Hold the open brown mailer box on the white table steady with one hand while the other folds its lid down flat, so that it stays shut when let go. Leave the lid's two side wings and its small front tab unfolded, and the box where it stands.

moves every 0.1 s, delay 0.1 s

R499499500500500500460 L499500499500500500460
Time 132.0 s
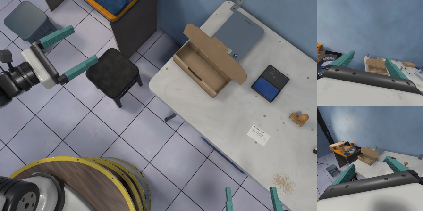C577 R563677231501526596599490501110e505592162 L448653331578515560562495422110e382578233

R500500506499500500460 L503504500500500501460
R500502516499501500460 L510512501499500502460
R501504528498502501500 L518521502497499503500
R503505538497502501460 L524528503497499504460
R504506544496502501460 L528532503497499505460
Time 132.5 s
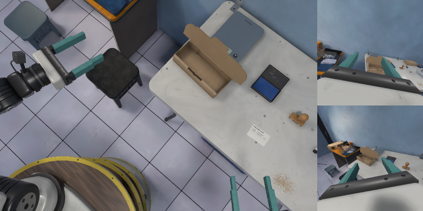C577 R564678241503529596600491500071e505592164 L455660332577520561563495422072e383578237

R504507547496503502460 L531535504496499505465
R503506548496503502460 L531535504496499505500
R503507547495503501476 L531536504496499506500
R503508547495503501500 L531536504496499506500
R504508547496503502500 L531536504496499506500
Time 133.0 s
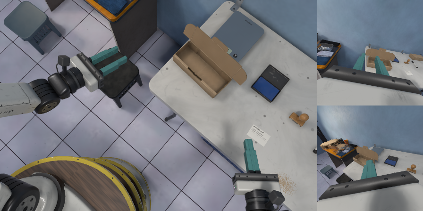C577 R567682267506537593600494496000e508594174 L472680335573532560564496423035e392582256

R504508548496503501500 L531535505496499505500
R504508548496503501500 L531535505496499505500
R504508544496503501500 L529532505496499505500e541515518
R503507537497503501500 L525528505497499505500e550512504
R503507533497502501500 L523525504497499504500e554512496
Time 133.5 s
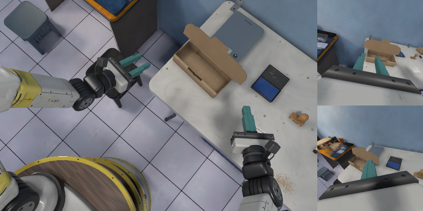C577 R570688293509544589600497492000e513599187 L489699338569544558566497425035e410590272

R504508537497502501500 L524527506497499505500e558516494
R504511544496503501500 L528532508497499506500e560522493
R504513547496503501500 L530534510496499506500e557526494
R504514546496503501500 L530534511496498505500e550529497
R504514540496503501500 L526530511497498505500e540528500
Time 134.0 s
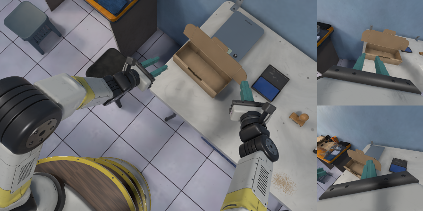C577 R573694316511550586599499488000e517607202 L505716343563554556567499426035e440600269

R503513533497502501500 L521525511497499504500e533526499
R502510524498502501500 L516518509498499503500e527521497
R502507516 L510512507499499502500e520517497
R501503507499501500500 L504505504e512510498
R499501502 Le505505500
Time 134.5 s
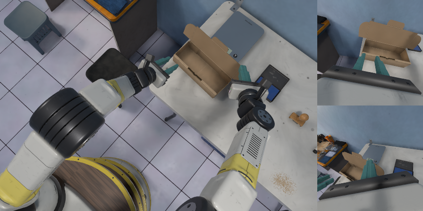C577 R575700331513555583599500485000e517616216 L515728348559560555568500427035e456612267

L499499500500500500500
hold
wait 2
R499499498
R498499498 L498498499
hold
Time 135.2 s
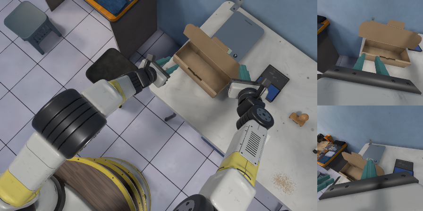C577 R575700331513555582599500484000e517616217 L515728348558560555568500427035e457612267

hold
R499499499
hold
R500501502 L501501501
R502505510 L506506506499500501500e511512501
R503511518499500500500 L511512510499500502500e515518502
R505515523498500500500 L513517512499500502500e513521508
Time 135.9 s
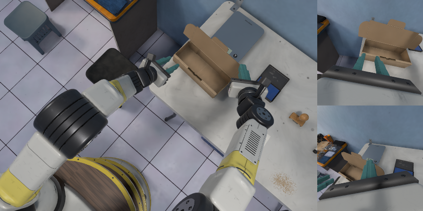C577 R575701333513555582599500484000e517618218 L516729349558561554568500427035e459614267

R505517525498500500500 L511520511498500502500e510522512
R505518526 L508520507
R504518524499500500500 L505517503499500501500
R503517519498500500500 L501512501
R501514515 L499507500
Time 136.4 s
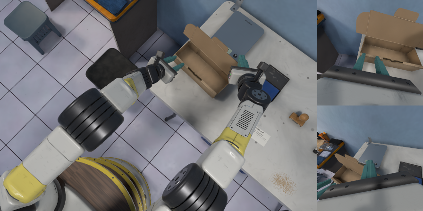C577 R579711346512558581599500485000e517632232 L522739354556564552568500427035e464624270

R501510510 L499504500
R500506505 L499504499
R500502502
R500500500
hold
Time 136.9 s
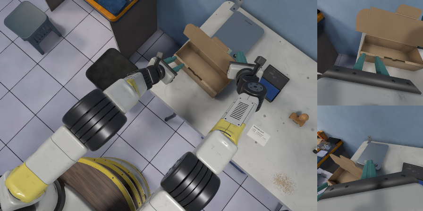C577 R579717352512559580599500485000e516640238 L522741354556564553568500427035e465625271

hold
R493498493
R487496487
R483495482
R479498480
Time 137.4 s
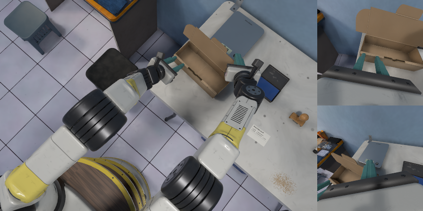C577 R576716348512559580599500485000e517636235 L522741355556563553568500427035e465625271

R476503477
R474509476
R475515477501500500500e517495474
R476519478e515501480
R479522482
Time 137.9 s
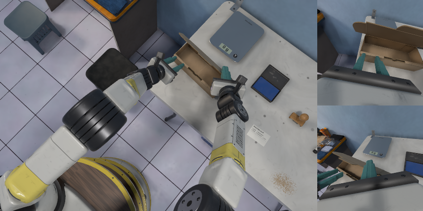C577 R563721336513558580599500484000e522626221 L522741355556564553568500427035e465626271

R484523487
R489523491
R493521493
R496517496501500500500
R497513498
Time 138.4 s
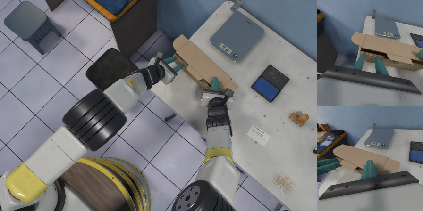C577 R557733331513558581599500484000e521627223 L522741354556563553568500427035e465626271

R498510499
R499506499
hold
R499502499
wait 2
R498494495 L496494497
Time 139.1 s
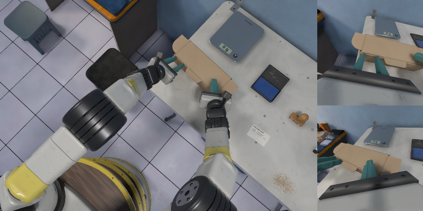C577 R557736331513557581599500484000e522630225 L522741354556564553568500427035e465626271

R498484490499500500540 L492485495499500501540
R498472483500500500540 L487472493500500500540
R497466476500500500540 L481465490500500500540
R498466472500499500540 L477463489500500500540
R498469471500499500540 L475466490500500500540
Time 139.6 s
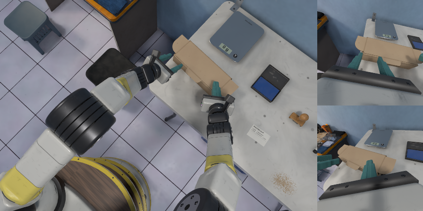C577 R557726324513557581599500484000e520620218 L517731352556564553569500427065e459615268

R499473471500500500540 L475471491500500500535
R499477473500500500540 L476475492
R499483479500500500540 L481481494
R499489486500500500532 L487488496
R499494493 L493494498
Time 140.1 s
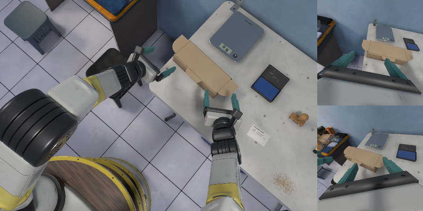C577 R556713309513557581599500484096e516608204 L504716347556564553568500427110e446601263

hold
hold
hold
hold
hold
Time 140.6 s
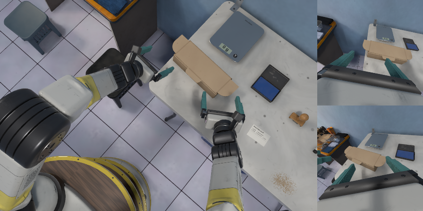C577 R556711308513557581599500484109e516606202 L503715347556564553569500427110e444600263

hold
hold
hold
hold
hold
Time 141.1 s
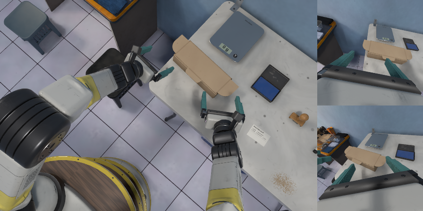C577 R556711308513557581599500484109e516606202 L503715347556564553569500427110e444600263

done
